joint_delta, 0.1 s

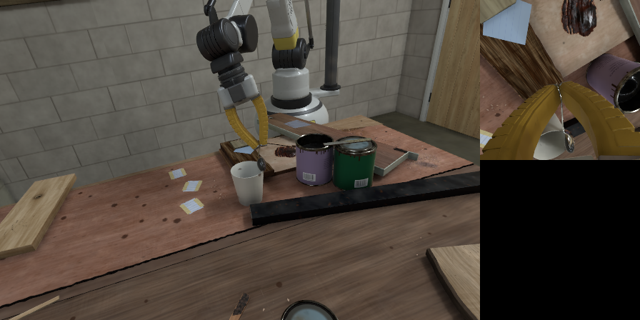R joints 28 31 124 18 88 -24, 585 -199 83, 17 26 -95, 4 96 27, 0. Torso joints 7. Camera 1203 -249 380, -88 -1 -47, 6 99 -12

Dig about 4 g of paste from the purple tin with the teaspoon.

R482491512456475516500
